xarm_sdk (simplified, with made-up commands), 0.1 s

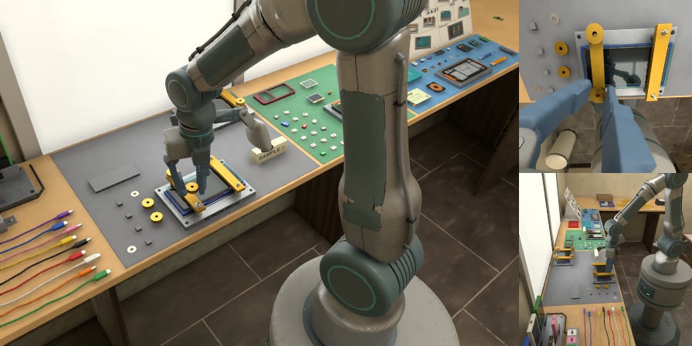R 416 -86 79, 0 0 -100, -68 -73 0, 24. Base. Camera 22 474 760, 30 -67 -68, -88 -47 6
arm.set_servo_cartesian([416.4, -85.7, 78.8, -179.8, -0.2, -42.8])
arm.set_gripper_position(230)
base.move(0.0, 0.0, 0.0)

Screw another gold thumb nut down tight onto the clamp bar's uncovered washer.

arm.set_servo_cartesian([399.8, -77.3, 71.7, -180.3, 0.0, -34.3])
arm.set_gripper_position(138)
